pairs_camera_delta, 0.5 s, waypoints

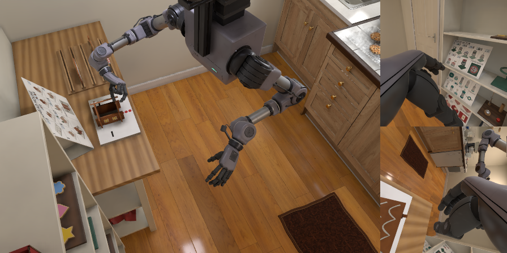R -369 -139 1617, -6 99 16, 99 7 -8, 23, tips 15 28 125, 22 66 126, 5 66 126, -11 40 66, -27 38 60. L 82 183 1323, -67 55 50, 5 -64 77, 96, tips 15 12 123, 26 -105 124, 5 -106 125, -16 -106 122, -40 -102 103. Base. Camera 1425, -1 -58 -81

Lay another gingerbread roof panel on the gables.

R: position x=+0 y=+0 z=+0 rotation rx=+0.1 ry=+0.0 rz=+0.1 grip=+1 thumb thumb_x=+0 thumb_y=+0 thumb_z=+0 index index_x=+0 index_y=+0 index_z=+0 ring ring_x=+0 ring_y=+0 ring_z=+0 little little_x=+0 little_y=+0 little_z=+0 | L: position x=+0 y=+0 z=+0 | base forward=-8 left=-22 turn_left=+0.9
